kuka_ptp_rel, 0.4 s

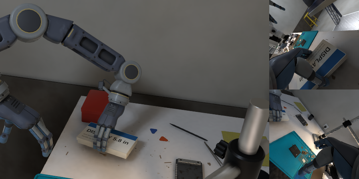R joints -20 1 6 129 -46 22 66, 587 15 233, 0 0 -100, 100 0 0, 81, tips 13 -10 103, 18 89 104, 3 90 105, -11 90 102. L joints 43 64 32 66 1 78 -128, 704 310 40, 0 -2 -100, 29 96 -1, 81, tips 13 9 102, 18 -90 103, 3 -90 104, -10 -89 102. Torso joints 462. Camera 851 -536 715, -7 86 -50, 99 13 8

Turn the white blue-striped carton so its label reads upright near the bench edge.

L: PTP_REL {A1 -4.49, A2 2.20, A3 0.63, A4 -4.87, A5 -11.17, A6 11.94, A7 -16.78}
L: GRIP(71.6)
